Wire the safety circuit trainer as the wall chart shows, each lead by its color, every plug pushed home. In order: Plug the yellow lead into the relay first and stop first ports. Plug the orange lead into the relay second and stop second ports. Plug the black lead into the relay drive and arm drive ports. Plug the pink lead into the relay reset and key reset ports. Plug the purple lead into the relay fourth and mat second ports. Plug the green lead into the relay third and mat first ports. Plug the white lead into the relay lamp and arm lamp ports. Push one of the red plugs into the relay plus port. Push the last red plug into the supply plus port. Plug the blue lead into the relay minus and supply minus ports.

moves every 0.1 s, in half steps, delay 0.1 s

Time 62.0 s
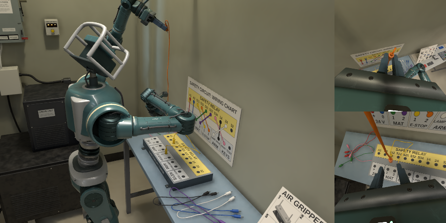C525 R503671593538582542574500433035e524631508 L502547593583554491488501401012e428572643

R531538532
R524530526
R517520519
R508510510
hold
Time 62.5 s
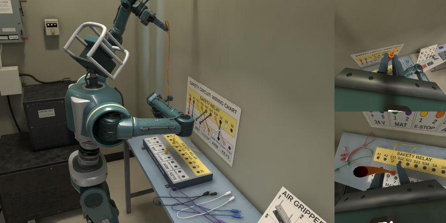C525 R510679600538582542574500433035e523635510 L502547593583554491488501401012e428572642

hold
hold
hold
hold
R496498485
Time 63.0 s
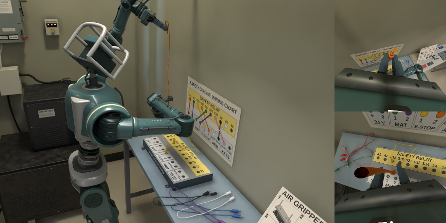C525 R510679600538582542574500433035e523635510 L502547593583554491488501401012e428572642

R492498474500500500464
R495498481
R499500494
hold
hold
